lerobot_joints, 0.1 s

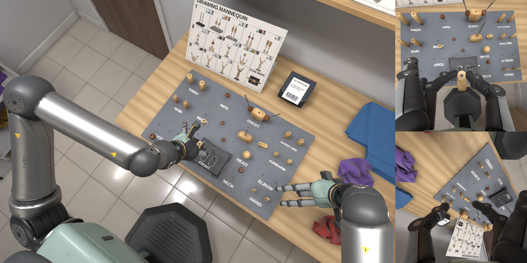R joints 139 50 -133 91 -70 33 -11, 587 -349 267, 17 21 -96, -76 65 0, 45, tips 0 -33 145, 23 103 129, 0 30 147, -23 103 129. L joints 131 18 -109 121 -67 1 -85, 517 23 247, 49 -8 -87, -14 -99 1, 12, tips 0 17 144, 23 -86 142, 0 -13 146, -23 -78 145. Torso joints 652. Base. Camera 361 -158 1049, 22 25 -94, 55 -83 -9
{"right_j1.pos": 138.5, "right_j2.pos": 50.1, "right_j3.pos": -132.9, "right_j4.pos": 90.7, "right_j5.pos": -70.1, "right_j6.pos": 33.0, "right_j7.pos": -10.9, "right_grip.pos": 36, "right_thumb_x.pos": 0.0, "right_thumb_y.pos": -32.7, "right_thumb_z.pos": 145.0, "right_index_x.pos": 23.0, "right_index_y.pos": 102.6, "right_index_z.pos": 129.1, "right_middle_x.pos": 0.0, "right_middle_y.pos": 30.2, "right_middle_z.pos": 146.7, "right_ring_x.pos": -23.0, "right_ring_y.pos": 102.6, "right_ring_z.pos": 129.1, "left_j1.pos": 131.1, "left_j2.pos": 18.2, "left_j3.pos": -108.5, "left_j4.pos": 121.1, "left_j5.pos": -67.4, "left_j6.pos": 0.7, "left_j7.pos": -85.4, "left_grip.pos": 10, "left_thumb_x.pos": 0.0, "left_thumb_y.pos": 16.9, "left_thumb_z.pos": 144.5, "left_index_x.pos": 23.0, "left_index_y.pos": -86.1, "left_index_z.pos": 141.8, "left_middle_x.pos": 0.0, "left_middle_y.pos": -13.2, "left_middle_z.pos": 146.0, "left_ring_x.pos": -23.0, "left_ring_y.pos": -77.7, "left_ring_z.pos": 144.9, "t1.pos": 651.9, "forward.pos": 0.0, "left.pos": 0.0, "turn_left.pos": 0.0}

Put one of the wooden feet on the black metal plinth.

{"right_j1.pos": 138.5, "right_j2.pos": 50.1, "right_j3.pos": -132.9, "right_j4.pos": 90.7, "right_j5.pos": -70.1, "right_j6.pos": 33.0, "right_j7.pos": -10.9, "right_grip.pos": 36, "right_thumb_x.pos": 0.0, "right_thumb_y.pos": -32.5, "right_thumb_z.pos": 145.1, "right_index_x.pos": 23.0, "right_index_y.pos": 102.8, "right_index_z.pos": 129.5, "right_middle_x.pos": 0.0, "right_middle_y.pos": 30.2, "right_middle_z.pos": 147.1, "right_ring_x.pos": -23.0, "right_ring_y.pos": 102.8, "right_ring_z.pos": 129.5, "left_j1.pos": 130.6, "left_j2.pos": 17.7, "left_j3.pos": -108.9, "left_j4.pos": 119.9, "left_j5.pos": -67.4, "left_j6.pos": 0.6, "left_j7.pos": -85.8, "left_grip.pos": 0, "left_thumb_x.pos": 0.0, "left_thumb_y.pos": 4.4, "left_thumb_z.pos": 139.6, "left_index_x.pos": 23.0, "left_index_y.pos": -86.6, "left_index_z.pos": 141.5, "left_middle_x.pos": 0.0, "left_middle_y.pos": 4.3, "left_middle_z.pos": 138.0, "left_ring_x.pos": -23.0, "left_ring_y.pos": -77.7, "left_ring_z.pos": 144.9, "t1.pos": 651.9, "forward.pos": 0.0, "left.pos": 0.1, "turn_left.pos": 0.0}
